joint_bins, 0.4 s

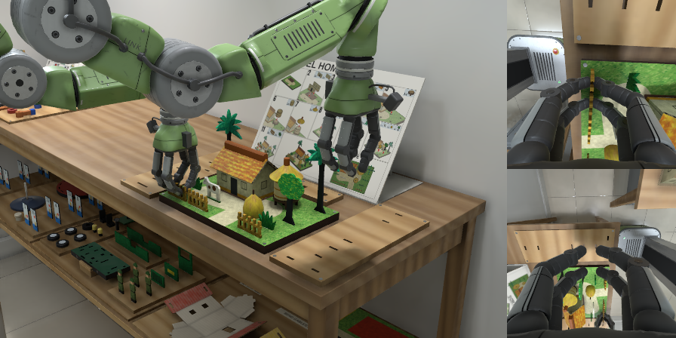R joints 15 -14 61 64 57 -144 -138, 472 -299 188, 0 0 -100, -100 0 0, 13, tips 19 -14 147, 18 14 146, -18 14 146, -18 -14 147. L joints -12 -16 35 73 143 113 -24, 420 124 32, -1 0 -100, 100 2 -1, 0, tips 18 8 146, 18 -7 146, -18 -8 146, -18 7 146. Torso joints 842. Base. Camera -289 -874 535, 64 68 -35, 73 -69 0

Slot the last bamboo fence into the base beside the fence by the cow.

128 128 128 128 128 128 128 25 128 128 128 128 128 128 128 128 128 128 128 128 128 128 128 128 128 128 128 9 128 136 131 128 117 132 128 117 132 128 139 132 128 128 128 128
